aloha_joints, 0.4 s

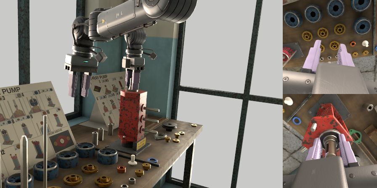R joints 67 9 -118 102 -63 -29 102, 263 -19 270, 0 0 -100, 99 -17 0, 36. L joints -43 6 -2 127 8 -81 -6, 201 275 276, 6 7 -100, -7 -99 -7, 36. Torso joints 738. Base. Camera -573 749 452, 70 -69 -18, -69 -72 7
[-0.749, 0.106, -0.034, 2.217, 0.138, -1.415, -0.110, 0.38, 1.163, 0.149, -2.063, 1.786, -1.102, -0.508, 1.783, 0.38, 0.738, 0.000, 0.000, 0.000]

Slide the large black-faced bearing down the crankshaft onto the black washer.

[-0.749, 0.106, -0.034, 2.224, 0.138, -1.421, -0.109, 0.38, 1.186, 0.161, -2.039, 1.830, -1.143, -0.501, 1.819, 0.38, 0.736, 0.000, 0.000, 0.000]
